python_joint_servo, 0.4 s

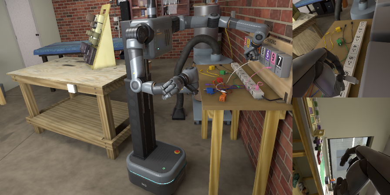R joints 2 13 0 99 -73 -105 33, 385 -487 1055, -59 -65 -49, 45 -76 47, 16, tips 17 24 107, 26 69 109, 6 44 75, -13 40 67. L joints 80 54 -92 44 -93 99 -11, 626 411 1028, 27 19 -94, 91 -38 18, 0, tips 15 -39 107, 24 -49 109, 6 -45 63, -14 -43 56. Torso joints 755. Base. Camera 843 -1241 1438, -54 75 -39, 83 56 -8
right.servo_j([0.038, 0.225, -0.001, 1.726, -1.281, -1.835, 0.571])
right.gripper.move(0.016)
right.move_thumb(0.017, 0.024, 0.107)
right.move_index(0.026, 0.069, 0.109)
right.move_middle(0.006, 0.044, 0.075)
right.move_ring(-0.013, 0.040, 0.067)
left.servo_j([1.396, 0.937, -1.606, 0.771, -1.627, 1.722, -0.192])
left.gripper.move(0.000)
left.move_thumb(0.015, -0.039, 0.107)
left.move_index(0.024, -0.049, 0.109)
left.move_middle(0.006, -0.045, 0.063)
left.move_ring(-0.014, -0.043, 0.056)
torso.move(0.755)
base.move(0.000, 0.000, 0.000)

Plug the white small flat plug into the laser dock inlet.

right.servo_j([0.039, 0.225, -0.002, 1.725, -1.282, -1.835, 0.571])
left.servo_j([1.397, 0.890, -1.607, 0.678, -1.633, 1.718, -0.238])
left.move_thumb(0.018, -0.043, 0.105)
left.move_index(0.024, -0.043, 0.104)
left.move_ring(-0.013, -0.043, 0.056)
